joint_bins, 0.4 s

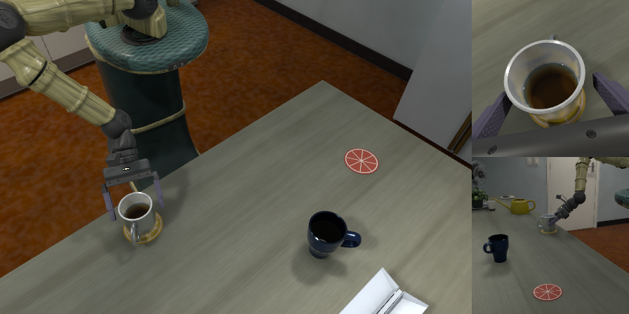R joints 68 71 35 130 -6 -53 133, 493 -240 63, 74 -18 -64, -24 -97 0, 110. Torso joints 711. Camera 1048 -293 846, -55 35 -76, 53 85 0

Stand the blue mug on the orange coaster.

131 92 141 158 144 131 134 255 128
